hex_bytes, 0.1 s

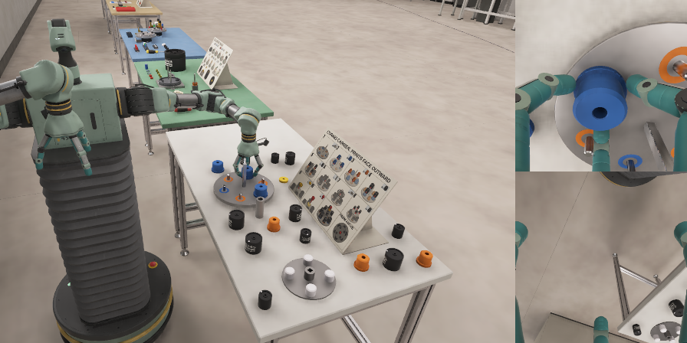R -498 545 918, 0 100 0, 93 0 37, 142, tips 0 -82 147, 71 41 147, -71 41 147. L -2 822 1363, 0 100 0, 89 0 -45, 56, tips 0 36 146, 31 -18 146, -32 -18 146. Base. Camera 866, 3 52 86, 100 -5 0

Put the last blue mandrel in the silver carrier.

8008008008008008000008008008008008008008008008008037FD79E80080080098B80081E80080D7F58017EA7F1800800800800
